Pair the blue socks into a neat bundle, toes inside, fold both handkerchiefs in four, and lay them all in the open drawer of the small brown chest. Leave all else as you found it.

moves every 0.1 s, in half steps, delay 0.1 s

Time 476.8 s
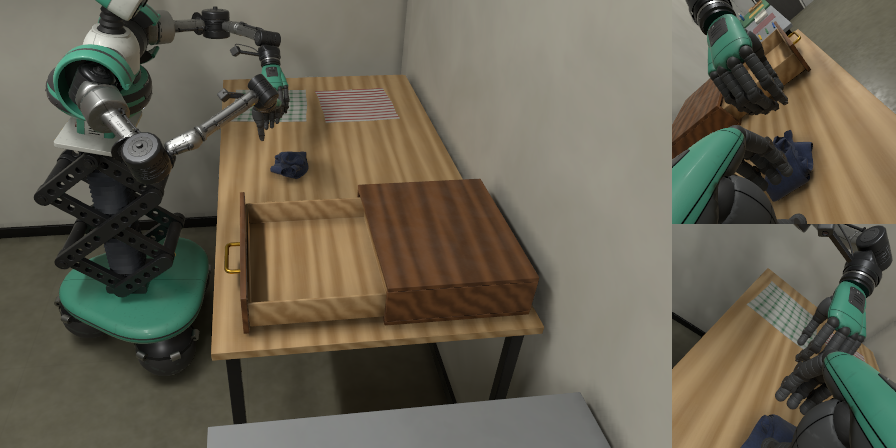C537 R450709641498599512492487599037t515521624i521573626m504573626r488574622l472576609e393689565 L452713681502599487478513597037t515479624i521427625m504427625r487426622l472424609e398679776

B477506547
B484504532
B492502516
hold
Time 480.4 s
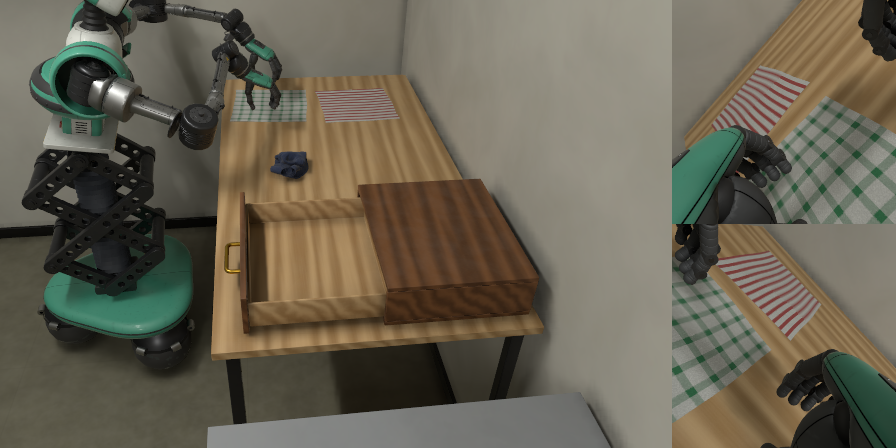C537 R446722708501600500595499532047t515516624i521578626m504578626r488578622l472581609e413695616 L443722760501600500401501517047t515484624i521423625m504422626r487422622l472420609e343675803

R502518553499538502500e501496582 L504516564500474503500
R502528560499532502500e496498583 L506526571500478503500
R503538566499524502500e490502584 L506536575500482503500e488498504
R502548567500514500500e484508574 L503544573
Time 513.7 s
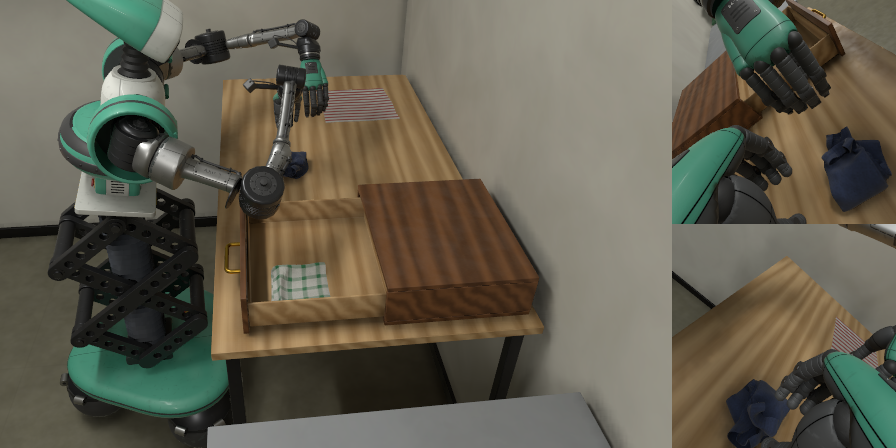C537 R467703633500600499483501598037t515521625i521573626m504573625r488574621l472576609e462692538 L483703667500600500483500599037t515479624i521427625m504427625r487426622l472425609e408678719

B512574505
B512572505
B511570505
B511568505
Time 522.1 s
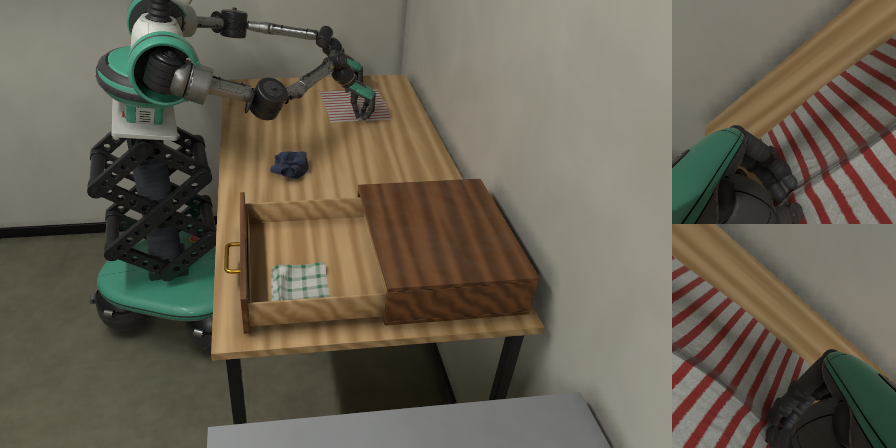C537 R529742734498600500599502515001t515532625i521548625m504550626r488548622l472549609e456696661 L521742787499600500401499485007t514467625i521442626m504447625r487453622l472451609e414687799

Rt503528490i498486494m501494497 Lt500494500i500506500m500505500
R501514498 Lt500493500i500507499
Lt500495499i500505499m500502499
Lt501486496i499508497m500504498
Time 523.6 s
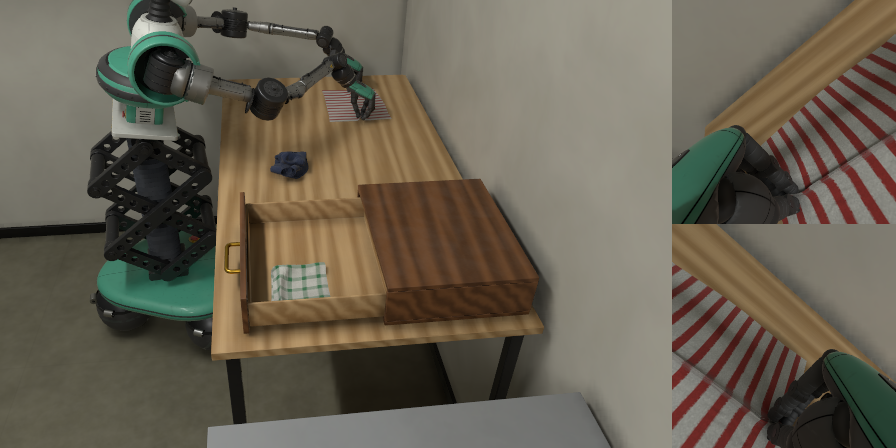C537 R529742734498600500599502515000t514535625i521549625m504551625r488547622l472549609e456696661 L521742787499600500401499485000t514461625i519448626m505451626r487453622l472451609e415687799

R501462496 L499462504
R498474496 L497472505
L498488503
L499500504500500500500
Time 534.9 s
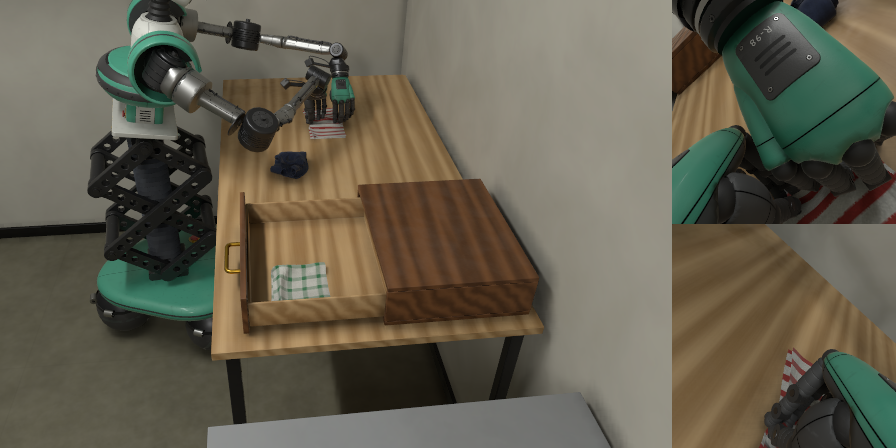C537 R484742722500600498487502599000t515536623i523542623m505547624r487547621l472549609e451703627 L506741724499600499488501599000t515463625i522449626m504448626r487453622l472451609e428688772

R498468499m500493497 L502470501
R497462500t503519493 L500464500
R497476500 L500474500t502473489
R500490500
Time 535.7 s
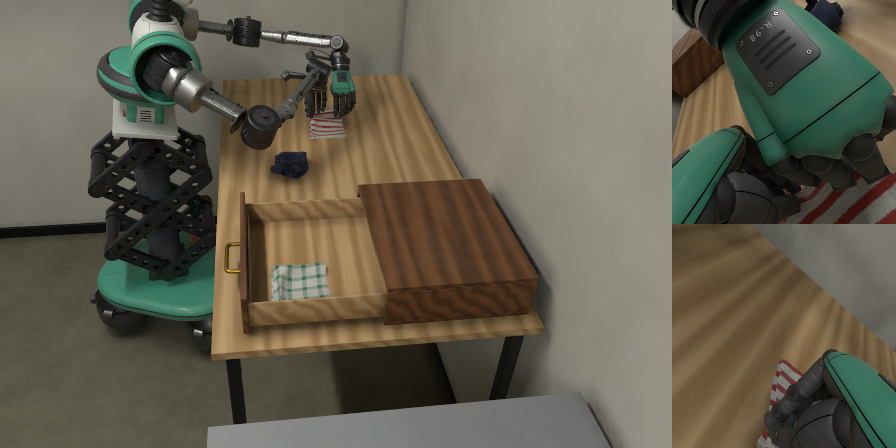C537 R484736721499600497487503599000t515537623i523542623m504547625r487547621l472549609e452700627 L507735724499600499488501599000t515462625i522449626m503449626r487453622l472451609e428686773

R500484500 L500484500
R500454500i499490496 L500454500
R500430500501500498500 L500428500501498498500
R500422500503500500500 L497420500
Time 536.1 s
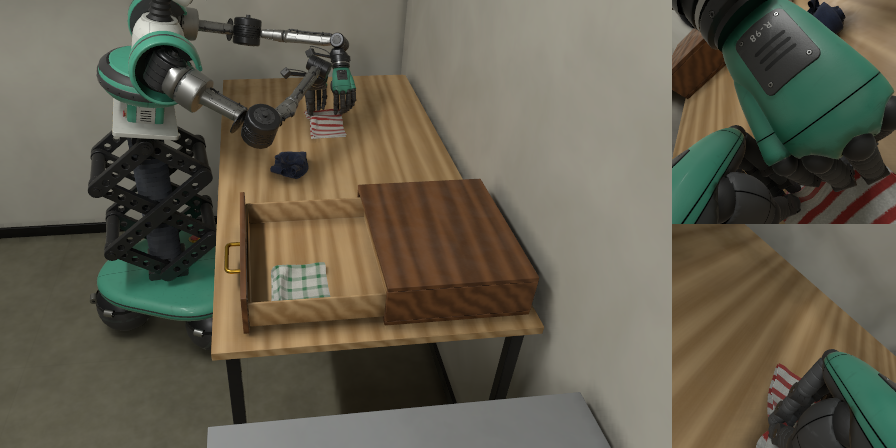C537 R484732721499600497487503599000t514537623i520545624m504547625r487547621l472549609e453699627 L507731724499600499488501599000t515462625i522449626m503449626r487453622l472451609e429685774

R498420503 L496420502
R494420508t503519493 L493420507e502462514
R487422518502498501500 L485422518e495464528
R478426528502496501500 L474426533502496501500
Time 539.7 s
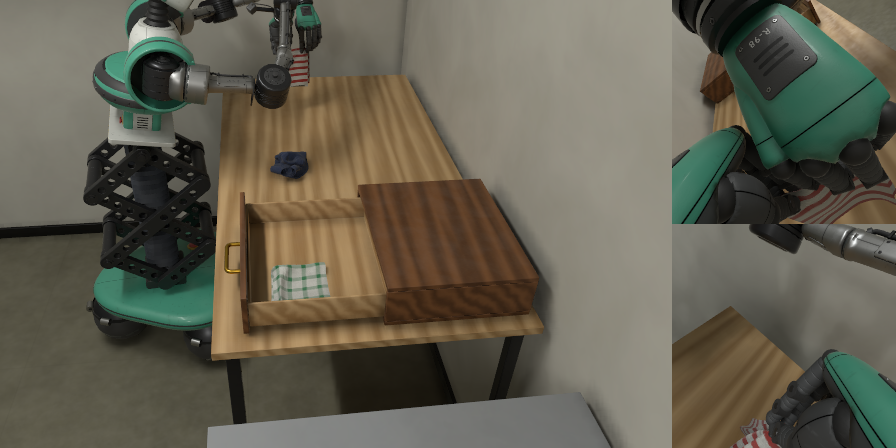C537 R456691745499600499477501597000t515538623i522544624m504548626r487547621l472549609e460680646 L477690750500600500477500597000t515461625i522449626m503449626r487453622l472451609e404674799

B488453494
B487449494
B487445493
B486442493
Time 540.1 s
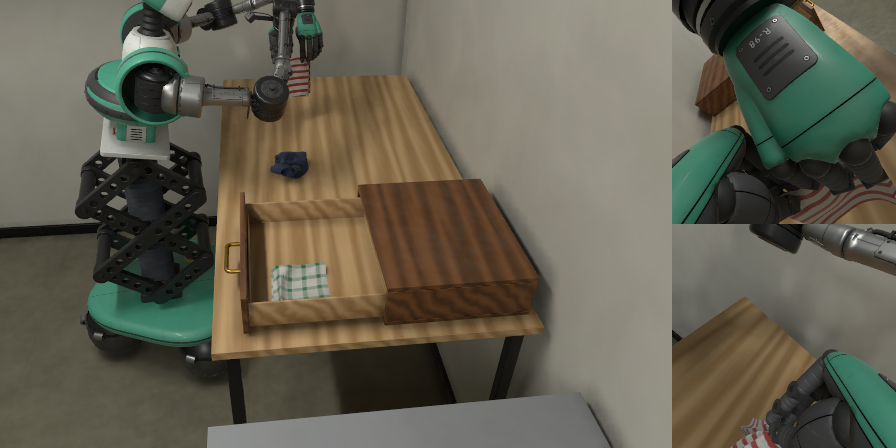C537 R457691722499600499478501598000t515538623i522544624m504548626r487547621l472549609e459680625 L479690726500600500479500598000t515461625i522449626m503449626r487453622l472451609e406674779

B485439493
B485437493
L498498499 B485436492
B484435492
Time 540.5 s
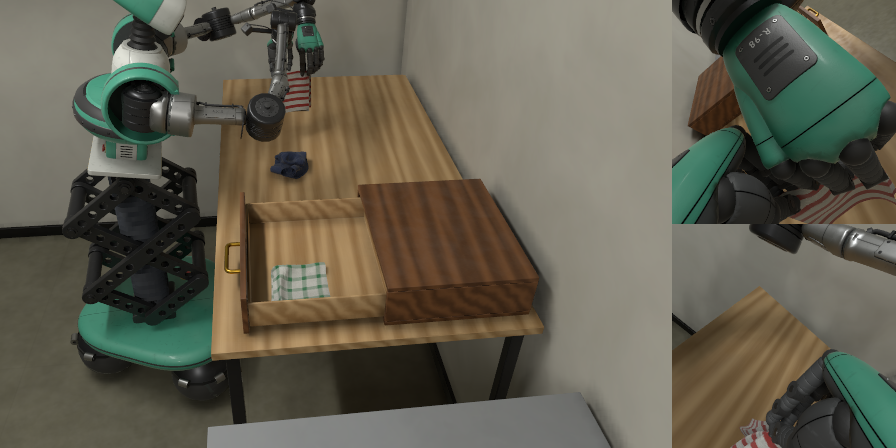C537 R458691694499600499480500598000t515538623i522544624m504548626r487547621l472549609e459680597 L480690698500600500481500598000t515461625i522449626m503449626r487453622l472451609e408674753

B484435492
B484435492
B484436492
B484436492
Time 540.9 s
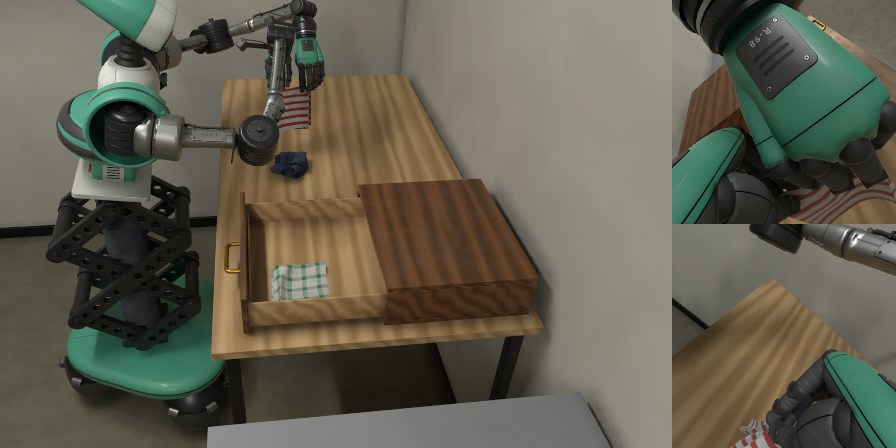C537 R459691664499600500483500599000t515538623i522544624m504548626r487547621l472549609e457680567 L481690668500600500483500599000t515461625i522449626m503449626r487453622l472451609e410674724

B485438492
B485441492
B486444493
B487447494
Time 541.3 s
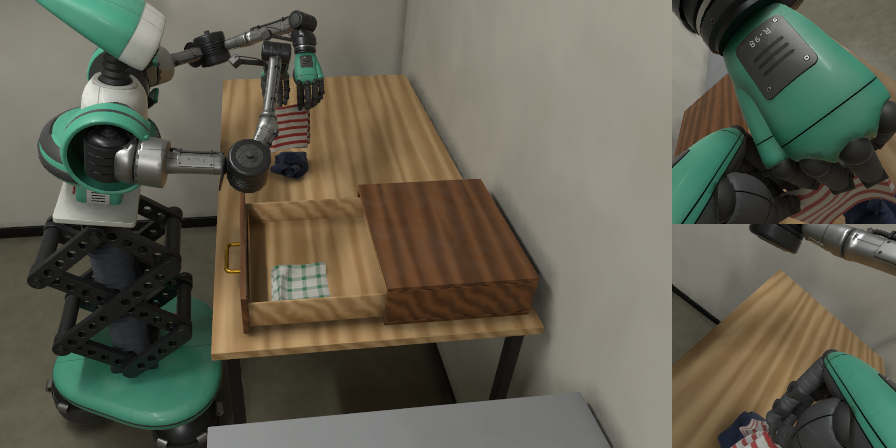C537 R458691635499600500485500599000t515538623i522544624m504548626r487547621l472549609e454680539 L480690638500600501485499599000t515461625i522449626m503449626r487453622l472451609e411674696

B488450494
B489455494
B490460495
B492465496
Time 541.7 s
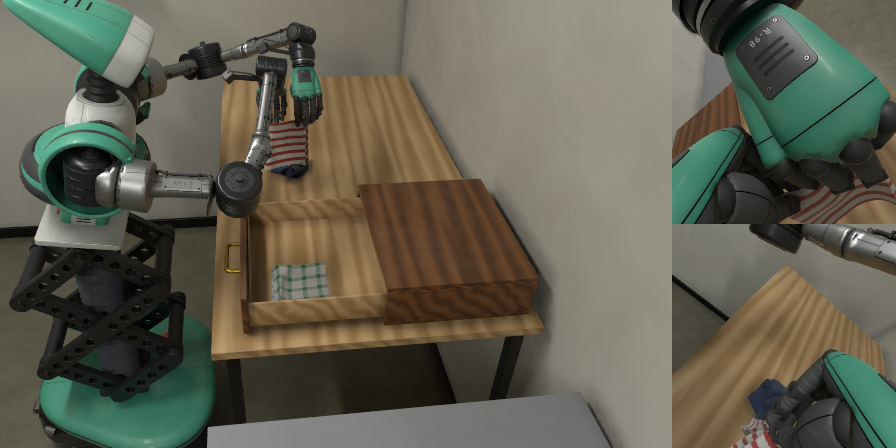C537 R458691614499600500487500599000t515538623i522544624m504548626r487547621l472549609e452680515 L480690617500600501487499599000t515461625i522449626m503449626r487453622l472451609e412674674

B493469496
B494475497
B495481498
B497487499
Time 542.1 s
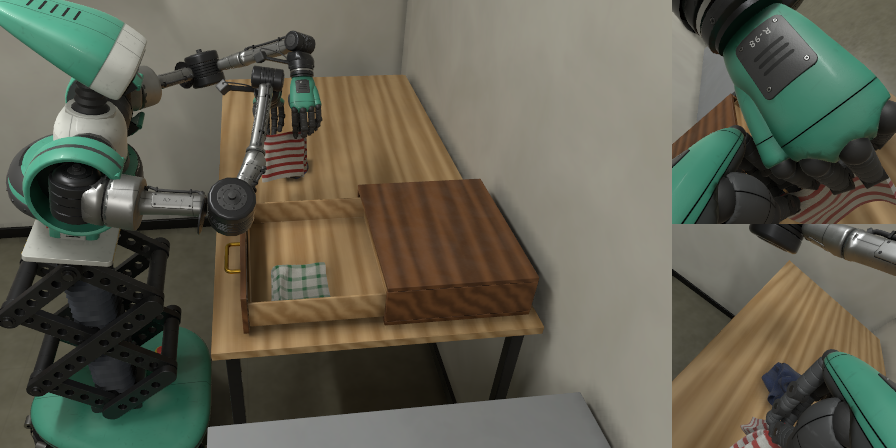C537 R457691597499600500488500599000t515538623i522544624m504548626r487547621l472549609e450680501 L479690600500600501488499599000t515461625i522449626m503449626r487453622l472451609e412674660

B499493499
hold
hold
hold
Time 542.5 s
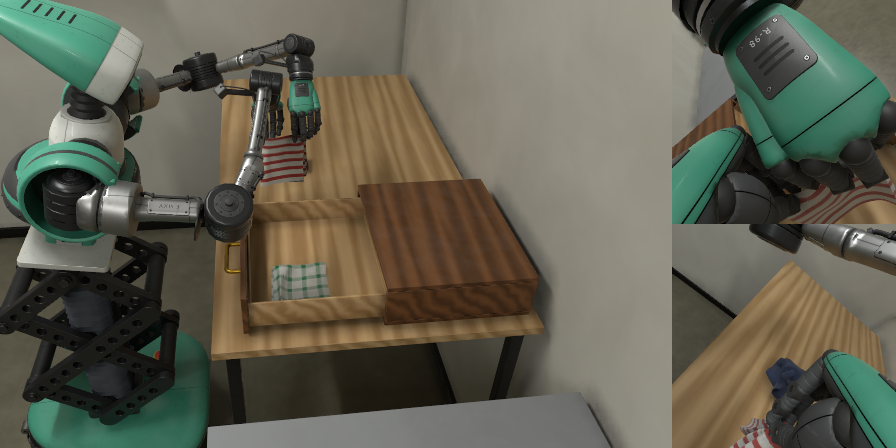C537 R457691593499600500488500599000t515538623i522544624m504548626r487547621l472549609e450680497 L479690596500600501488499599000t515461625i522449626m503449626r487453622l472451609e412674656

hold
hold
hold
hold
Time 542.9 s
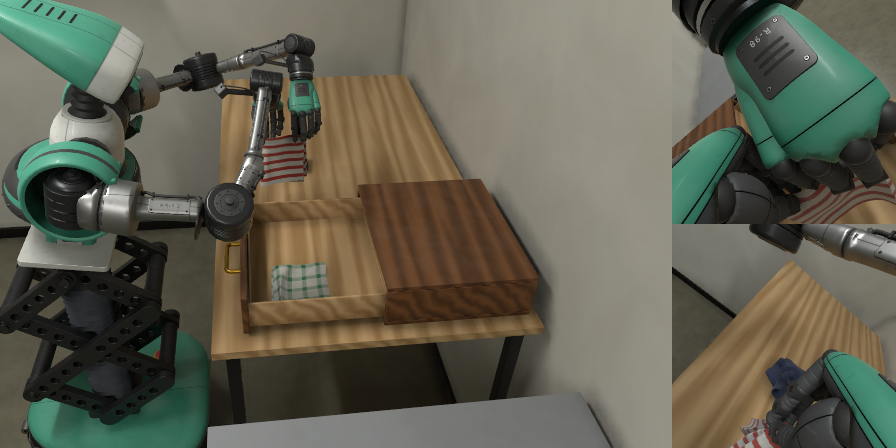C537 R457691594499600500488500599000t515538623i522544624m504548626r487547621l472549609e450680497 L479690596500600500488500599000t515461625i522449626m503449626r487453622l472451609e412674656

hold
hold
hold
hold
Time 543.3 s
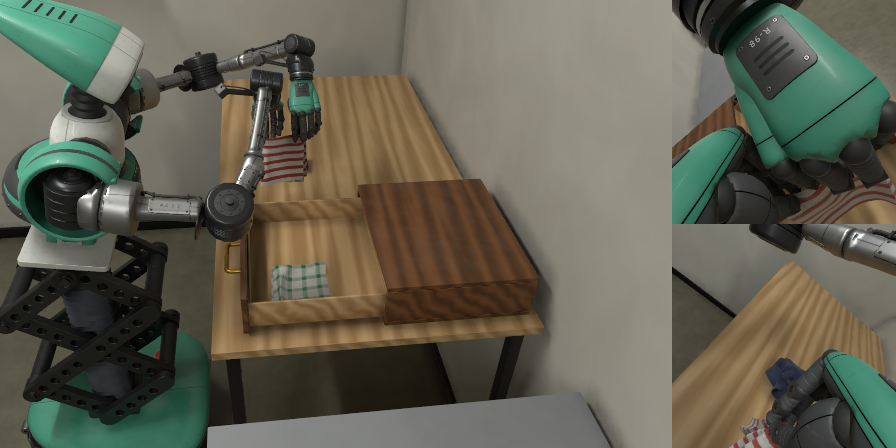C537 R457691594499600500488500599000t515538623i522544624m504548626r487547621l472549609e450680497 L479690596500600500488500599000t515461625i522449626m503449626r487453622l472451609e412674656

hold
hold
hold
hold
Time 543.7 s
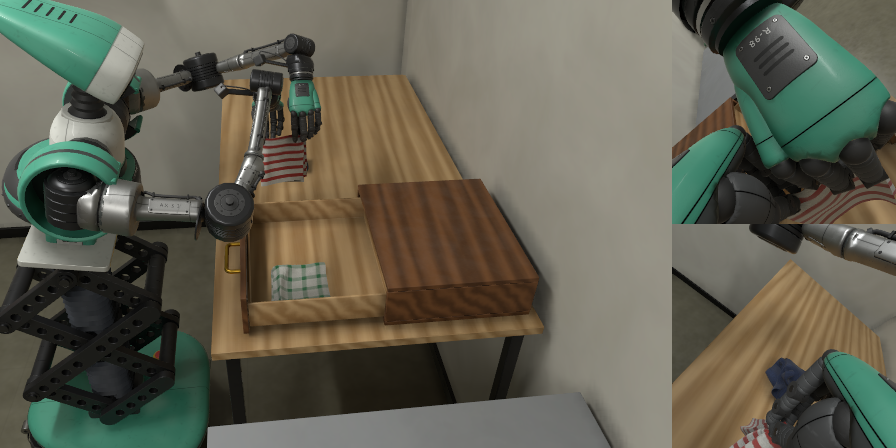C537 R457691594499600500488500599000t515538623i522544624m504548626r487547621l472549609e450680497 L479690596500600500488500599000t515461625i522449626m503449626r487453622l472451609e412674656

hold
hold
hold
R503536492 L503536492
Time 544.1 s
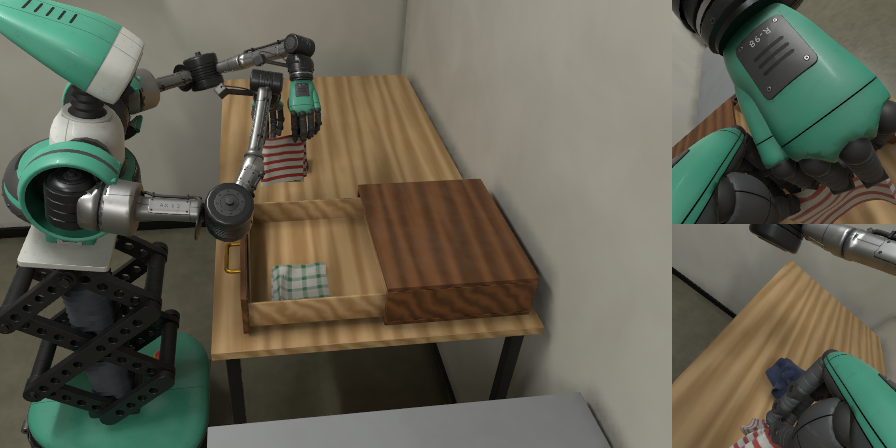C537 R457691594499600500488500599000t515538623i522544624m504548626r487547621l472549609e450680497 L479690596500600500488500599000t515461625i522449626m503449626r487453622l472451609e412674656

R505570482 L505572482
R509580460507500500500 L509582460507500500500
R511560439516500502500 L511564439514500500500
R510540419522500503500 L509540418520500502500
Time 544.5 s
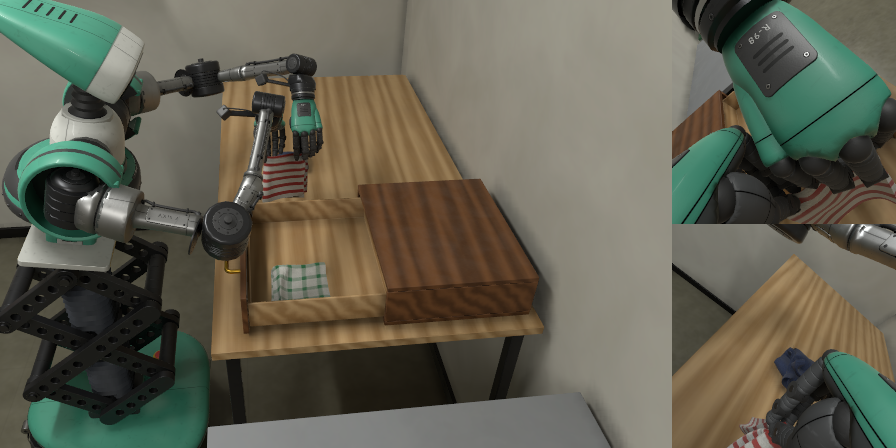C537 R458703589499600503488497599000t515538623i522544624m504548626r487547621l472549609e449687491 L481703591499600504488496599000t515461625i522449626m503449626r487453622l472451609e412678655

R510522409525500503500 L509522408525500503500e553482439
R510516406525500503500 L509514408526500501500
R510516409524500505500 L509514411526500501500
R509518414524500505500 L509518414523500502500
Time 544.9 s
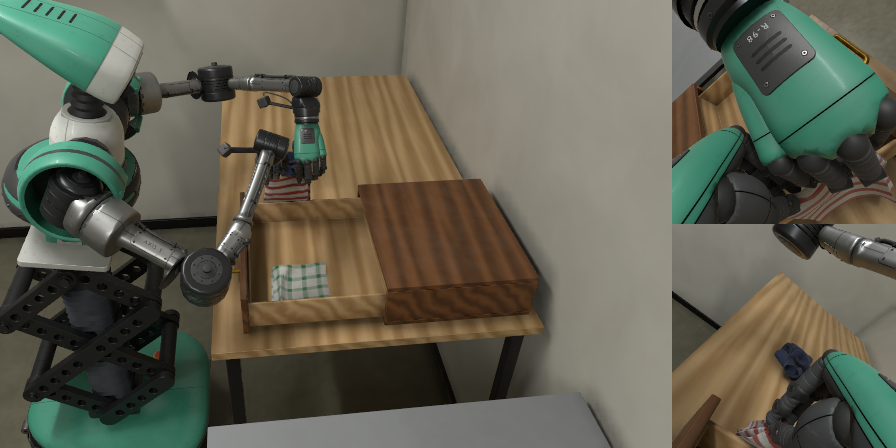C537 R460708571497598520488480597000t515538623i522544624m504548626r487547621l472549609e441698470 L482708574497598521489479597000t515461625i522449626m503449626r487453622l472451609e423676643

R510520416522500503500 L508520415523500502500
R510528419520500502500e437516423 L508526420522500501500
R509534425518500503500 L507534427519500501500
R507542434515500503500 L506540436514500500500
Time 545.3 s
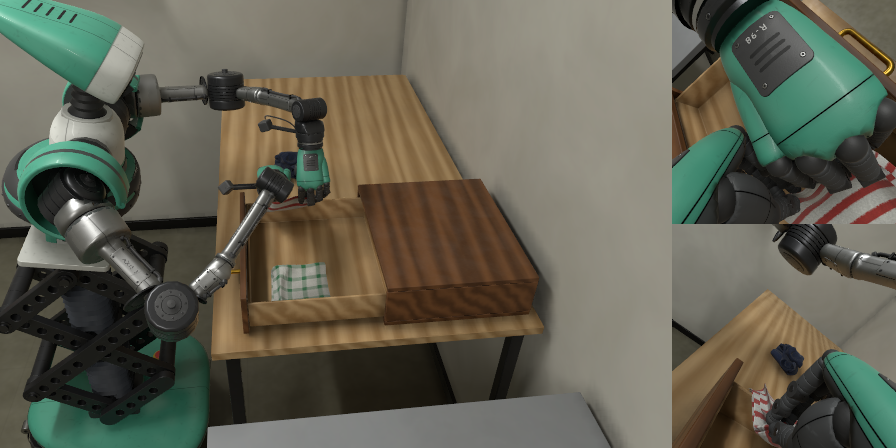C537 R462713555496593536489464593000t515538623i522544624m504548626r487547621l472549609e428704452 L484713557495593536489463592000t515461625i522449626m503449626r487453622l472451609e432673626

R505548445510500502500 L505546445512500501500e513502436
R505552452506500502500 L503550453507502500500
R504552459504500501500 L504550459504502501500
R504552463 L503552465
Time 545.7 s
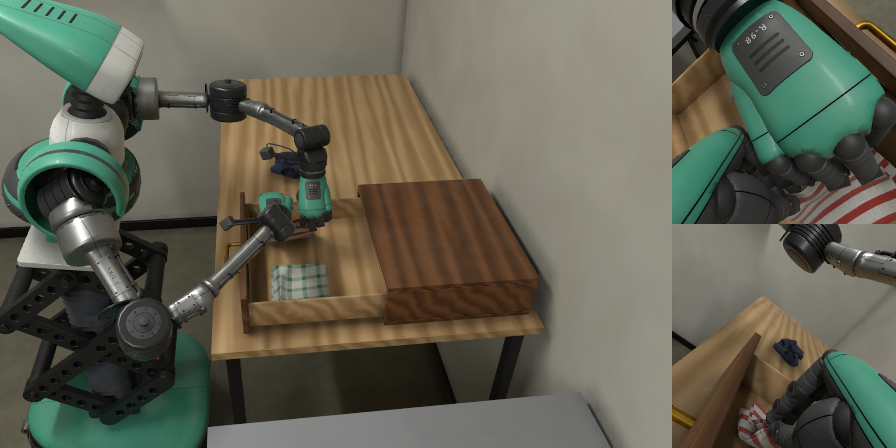C537 R463723544494590542490457590000t515538623i522544624m504548626r487547621l472549609e417706443 L486723547494590544490456589000t515461625i522449626m503449626r487453622l472451609e435674612

R503550468i497491495 L502548470t503474489
R504542471t502512495i498496498m500499498r500505501l499504501 L502542472t502482493i498509496m501503498r500496500l500496501
R501534474t501500499i499509501m500510499r500511501l499511501 L504534473t501498497i499496499m501493499r500489501l499489501
R500520483t500491501i498519502m500518501r499516501l500515500 L501520481t500509499i499487500m501487499r500485501l500485501
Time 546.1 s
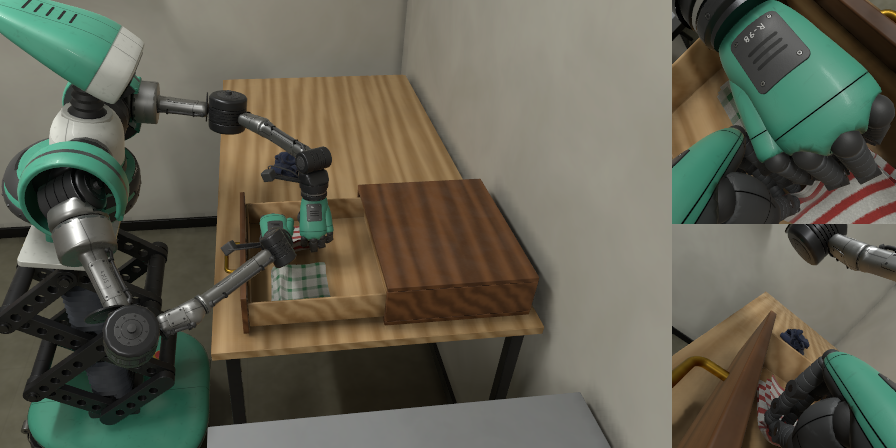C537 R464732537494590543489456589000t515539623i523545624m504549625r487549622l472551609e412708440 L486732540494590544490456589000t515461625i522448626m504447626r487451622l472449609e435678604

R500506493t500488502i499517501m500516500r500511500 Lt500512499i499486499m500488499r501490500l500488500
Rt500491502i499513501m500509500r500509499 Lt500512501m500491501r500492499
Rl501505500 Lt500505501i500496500m500497501r500495499l501495499
hold
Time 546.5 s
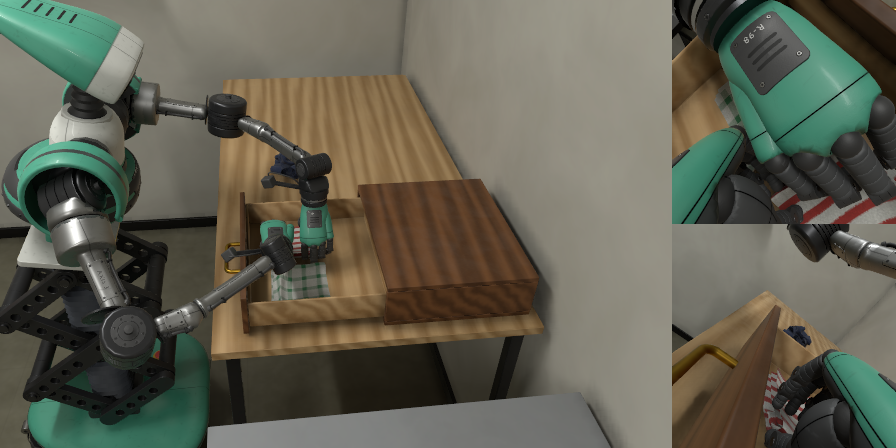C537 R464734536494590543489456589021t515529624i521564625m504565625r487564621l472565609e411708439 L486734538494590544490456589023t515472624i521434625m504434625r488437622l472435610e435680602

R500494490498500499500t500497500i500504500m500503500r500505500l500506500 L502492490498498499500t500503500i500498500m500498500r500495500l501495500
R504482473496502499500l500504500 L505480472494498498500l500496500e501484481
R505462465487502498500t500496500i500504500m500504500r500504500l500505500 L505460465487498498500t500504500i500496500m500496500r500495500l500496500e504474488
R505440472477500498500t500496500i500504500m500504500r500504500l500504500 L504438471478500497500t500504500i500496500m500496500r500496500l500496500e504470512
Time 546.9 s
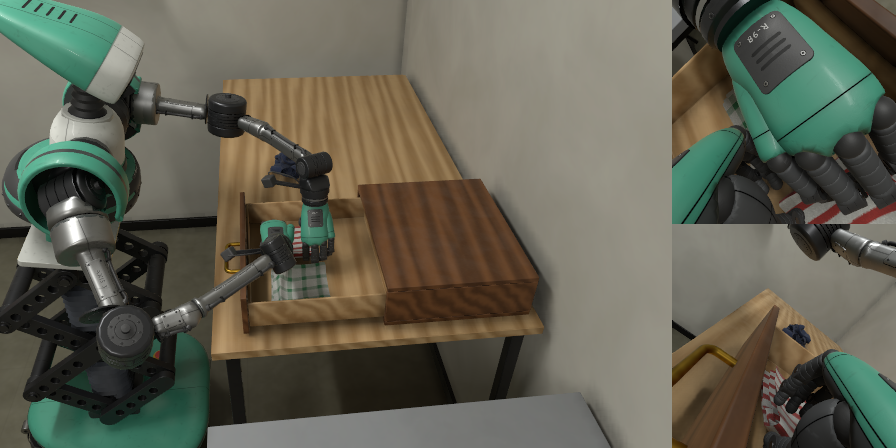C537 R465733533495591542490458590026t515526624i521567625m504568625r487568621l472570609e410706438 L487732536494591542489457590026t515474624i521432625m504433626r487432621l473430609e435678600

R503424482470498498500t500496500i500504500m500504500r500504500l500504500 L501424491471500496500t500504500i500496500m500495500r500496500l500496500e503476544
R503412485468498497500t500496500m500503500l500503500 L499414512466500496500i500497500r500497500l500497500
R503412475468500497500i500502500m500502500 L496412534468500497500t500502500l500498500
R505410462471500496500 L494412550471500496500
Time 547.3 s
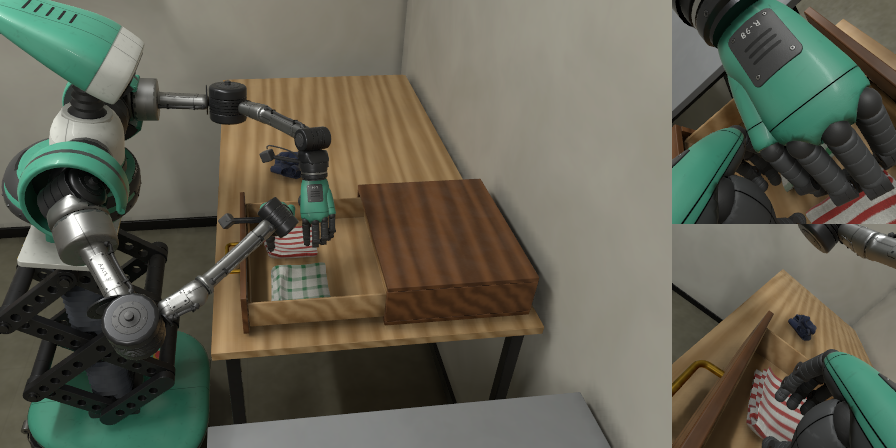C537 R466716527497598521489479597036t515522624i521572625m504572625r487573621l472575609e416698437 L487716533497598522488478597036t515478624i521428625m504427626r487427621l473425609e435673607

R505414452472500498500e528452502 L493414561472500498500
R505414447475500497500 L492416567474500499500
R504434459481500499500 L492434556481500499500
R502466480490500500500 L496468529
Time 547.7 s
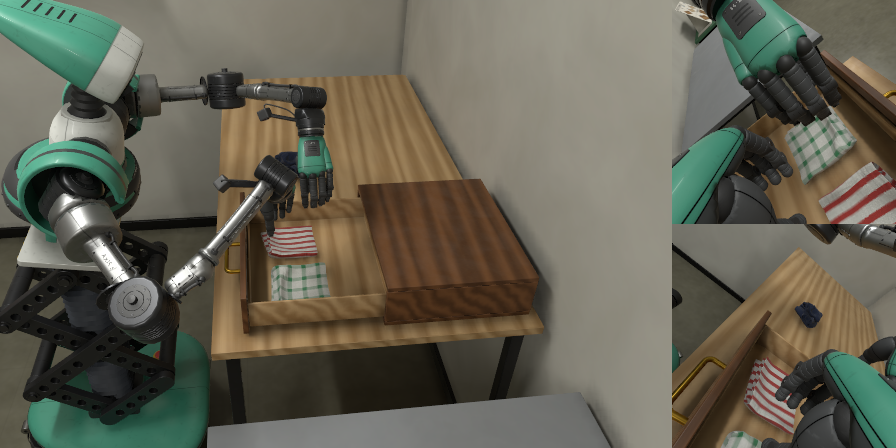C537 R467699516500600502489498599037t515521624i521573625m504573625r487573621l472575609e422689437 L486698545500600502488498599037t515479624i521427625m504427626r487427621l473425609e432673625

hold
hold
hold
hold
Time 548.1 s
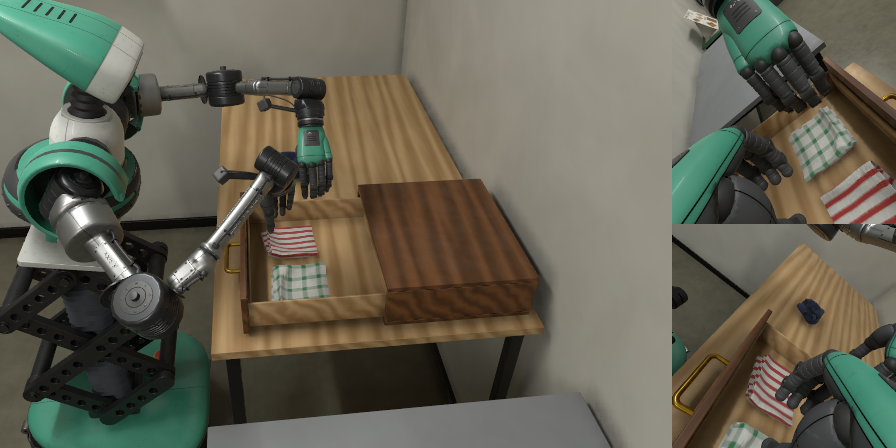C537 R467697514499600500489500599037t515521624i521573625m504573625r487573621l472575609e423687438 L486696547500600501488499599037t515479624i521427625m504427626r487427621l473425609e431673628

R500498493 L492504536500484500500t500503500i500498500m500498500r500498500l500498500
R502498484 L488508570500470500500t500508500i500492500m500492500r500492500l500492500e466504576
R502498480 L485510590498462499500t500513500i500487500m500487500r500487500l500487500e455504591
R502496480 L484508589498462499500t500517500i500483500m500484500r500484500l500487499e451504583
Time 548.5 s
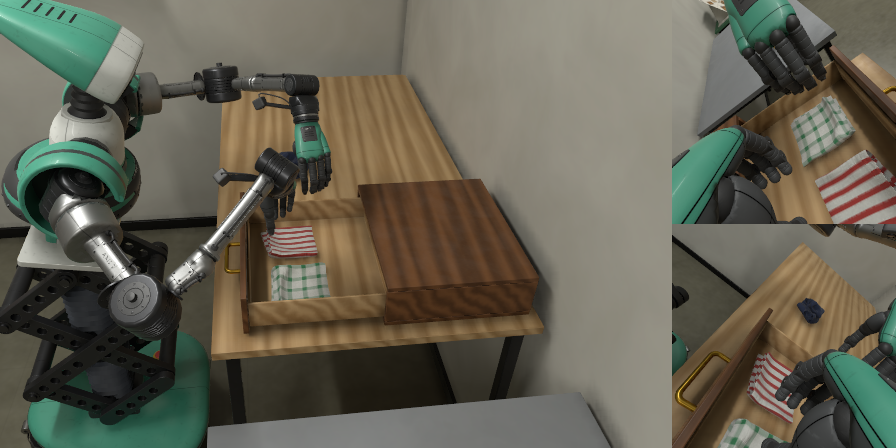C537 R468697513499600500489500599037t515521624i521573625m504573625r487573621l472575609e422687437 L485697553500600501478499597042t515482624i521425625m504424626r487424622l473422609e427673635

R503496478 L485508587500462500500t500518500i500482500m500483500r500483500l500488497e447504575
R502496477 L486508586499462502500t500516500i500485500m500485500r500487500l500490496e444500568
R501498478 L485510587500462503500r500490500l500492497
R502496480 L485510587502462501500
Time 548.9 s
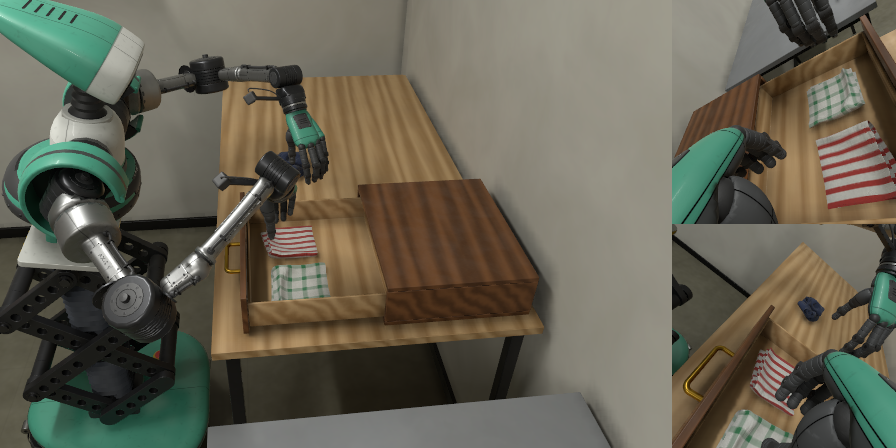C537 R468696508499600500489500599037t515521624i521573625m504573625r487573621l472575609e420686436 L481699574500600500449500586089t514505625i521401626m504402626r487402622l472404606e416674652

R502496480 L487508588500464500500l500497499
R502496480 L487510588500464500500
R502498480 L485510587502462501500
R503498478 L484508584502462501500
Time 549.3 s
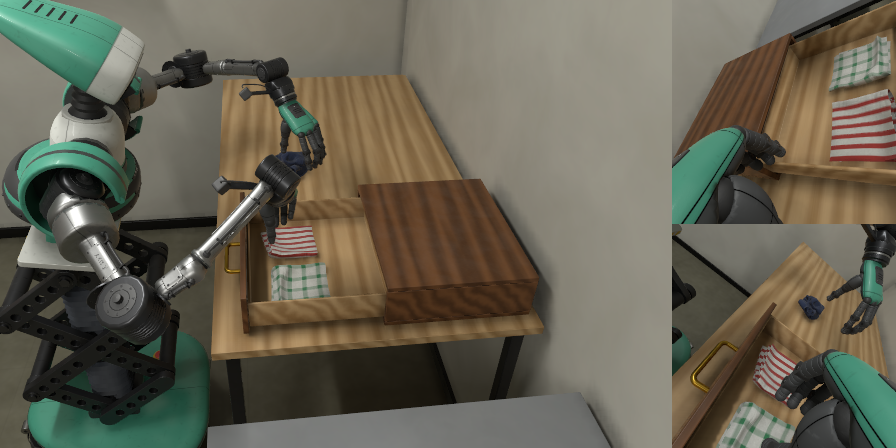C537 R469695504499600500489500599037t515521624i521573625m504573625r487573621l472575609e419685434 L478702592500600500428500570093t514507624i521399626m504399626r487399622l472400605e403674663

R502498477 L486508586500462500500
R501496478 L485510587500464500500e435490530
R502496480 L485510587502464501500e438488525
R502496480 L485508587503462500500
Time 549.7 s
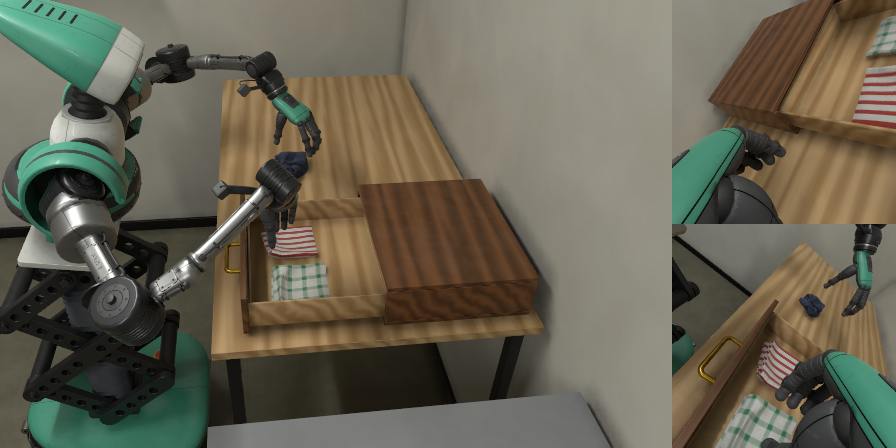C537 R469695499499600500489500599037t515521624i521573625m504573625r487573621l472575609e417684432 L475704610500600500412500548093t514507624i521399626m504399626r487399622l472400605e390674670

R502498480 L487514588500462500500
R502498480 L487518588500464500500
R502498484 L485524587502464501500
R502498487 L486530583503466500500
